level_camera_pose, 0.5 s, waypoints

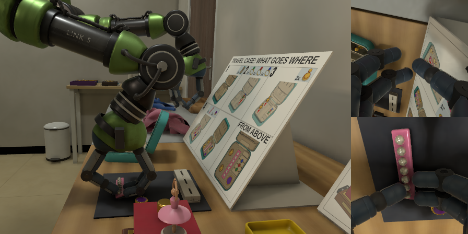R -91 234 444, 0 100 0, 98 0 19, 6, tips 0 -12 127, 12 11 129, -12 11 129. L 29 118 797, -18 96 -23, 95 23 19, 5, tips 0 12 145, 12 -18 147, -12 -2 143. Base. Camera 1040, 1 20 98, 100 -3 0
R477559361500600500598500519006t500500500i500500500m500500500 L507529449482596477595523519005t500500500i500500500m500500500 B500500500

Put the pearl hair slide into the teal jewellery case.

R475553361515599500597485519000t500508495i500496498m500497500
